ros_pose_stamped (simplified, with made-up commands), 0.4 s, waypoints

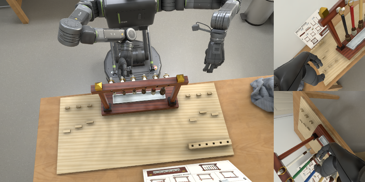R 509 -72 170, 97 4 26, 25 -33 -91, 23, tips 15 28 124, 24 66 125, 6 66 125, -10 40 66, -21 39 60. L 520 329 206, -1 1 -100, -98 18 1, 24, tips 15 -27 125, 24 -66 126, 6 -66 125, -10 -40 66, -21 -39 59. Base. Camera 1009 -52 1090, -41 3 -91, 11 99 -2
right_pose: {position: {x: 0.5094, y: -0.0717, z: 0.1699}, orientation: {x: -0.506, y: 0.340, z: -0.640, w: 0.467}}
right_gripper: {position: 0.0227}
right_thumb: {thumb_x: 0.0153, thumb_y: 0.0279, thumb_z: 0.1241}
right_index: {index_x: 0.0235, index_y: 0.0656, index_z: 0.1255}
right_middle: {middle_x: 0.0062, middle_y: 0.0657, middle_z: 0.1250}
right_ring: {ring_x: -0.0099, ring_y: 0.0402, ring_z: 0.0662}
right_little: {little_x: -0.0215, little_y: 0.0391, little_z: 0.0597}
left_pose: {position: {x: 0.5203, y: 0.3287, z: 0.2058}, orientation: {x: 0.641, y: -0.767, z: -0.006, w: 0.000}}
left_gripper: {position: 0.0238}
left_thumb: {thumb_x: 0.0150, thumb_y: -0.0275, thumb_z: 0.1246}
left_index: {index_x: 0.0238, index_y: -0.0664, index_z: 0.1257}
left_middle: {middle_x: 0.0063, middle_y: -0.0662, middle_z: 0.1255}
left_ring: {ring_x: -0.0098, ring_y: -0.0402, ring_z: 0.0659}
left_little: {little_x: -0.0213, little_y: -0.0391, little_z: 0.0595}
base: {forward: 0.0000, left: 0.0000, turn_left: 0.000}

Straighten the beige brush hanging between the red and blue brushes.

right_pose: {position: {x: 0.5094, y: -0.0415, z: 0.1719}, orientation: {x: -0.332, y: 0.511, z: -0.499, w: 0.616}}
right_gripper: {position: 0.0230}
right_thumb: {thumb_x: 0.0154, thumb_y: 0.0286, thumb_z: 0.1240}
right_index: {index_x: 0.0234, index_y: 0.0653, index_z: 0.1250}
right_middle: {middle_x: 0.0062, middle_y: 0.0659, middle_z: 0.1251}
right_ring: {ring_x: -0.0100, ring_y: 0.0403, ring_z: 0.0660}
right_little: {little_x: -0.0204, little_y: 0.0391, little_z: 0.0598}
left_pose: {position: {x: 0.5203, y: 0.3288, z: 0.2059}, orientation: {x: 0.641, y: -0.767, z: -0.006, w: 0.000}}
left_gripper: {position: 0.0240}
left_thumb: {thumb_x: 0.0151, thumb_y: -0.0273, thumb_z: 0.1247}
left_index: {index_x: 0.0239, index_y: -0.0663, index_z: 0.1258}
left_middle: {middle_x: 0.0062, middle_y: -0.0660, middle_z: 0.1258}
left_little: {little_x: -0.0207, little_y: -0.0387, little_z: 0.0595}
base: {forward: 0.0001, left: 0.0002, turn_left: 0.000}
